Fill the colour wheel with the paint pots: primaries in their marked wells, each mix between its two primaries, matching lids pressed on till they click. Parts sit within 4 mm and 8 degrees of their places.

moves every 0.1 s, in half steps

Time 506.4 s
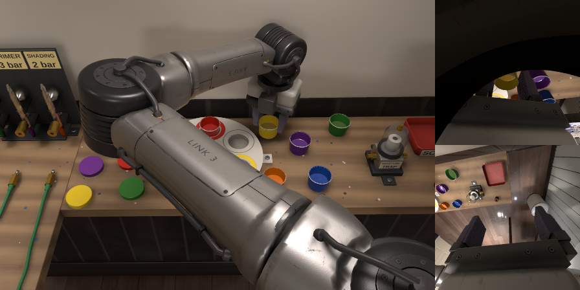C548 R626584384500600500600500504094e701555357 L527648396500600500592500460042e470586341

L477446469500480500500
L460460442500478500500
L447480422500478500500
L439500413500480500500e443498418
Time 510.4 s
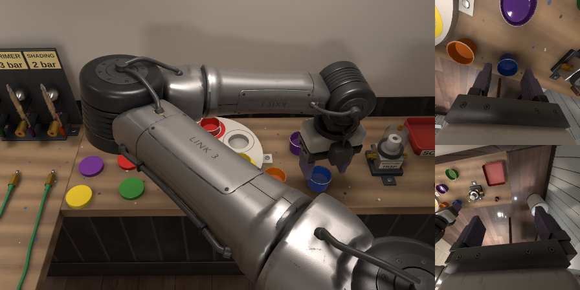C548 R625584384500600500600500504094e701555357 L548646363500600500598500521056e470585342

L500516500
L500512500
L500506500
hold
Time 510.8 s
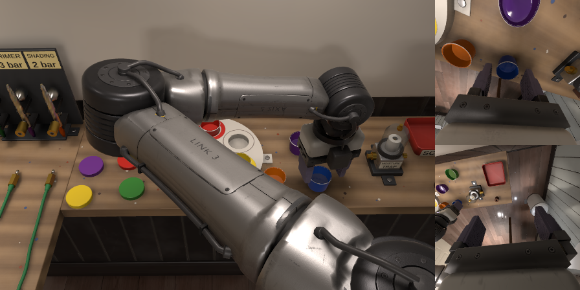C548 R625584384500600500600500504094e701555357 L548648363500600500598500521056e471587342

hold
L500518500500500500493
L500534500500500500485
L500530500
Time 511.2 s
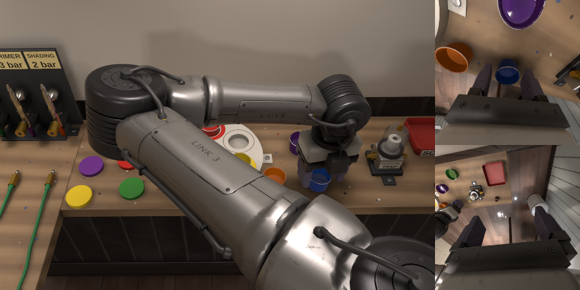C548 R626584384500600500600500504094e701555357 L548653363500600500598500521056e471589342

hold
hold
hold
hold
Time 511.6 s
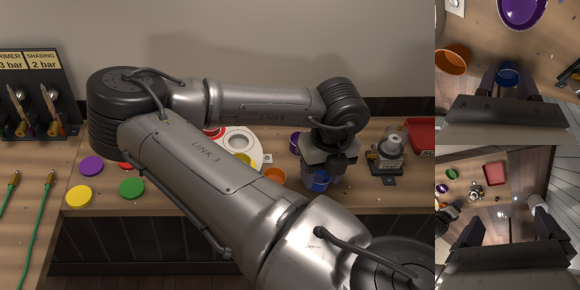C548 R625584384500600500600500504094e701555357 L548653363500600500598500521042e471589342

hold
hold
L500480500
L496460500
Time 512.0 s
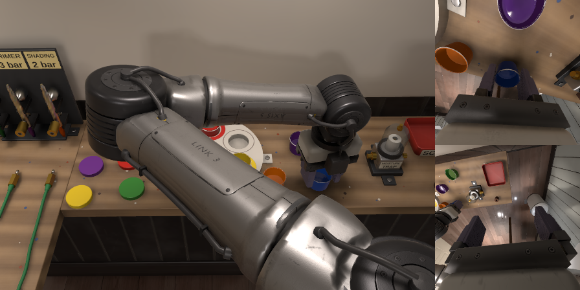C548 R626584384500600500600500504094e701555357 L548652363500600500598500521042e471589342

L477446502
L455446505
L424462509
L399480511
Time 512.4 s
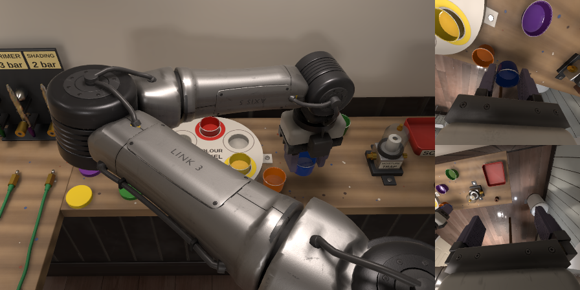C548 R626584384500600500600500504094e701555357 L536642364500600500598500521042e464583335

L386494514e440490411
L384498513
L383500514
L384500513499500502500
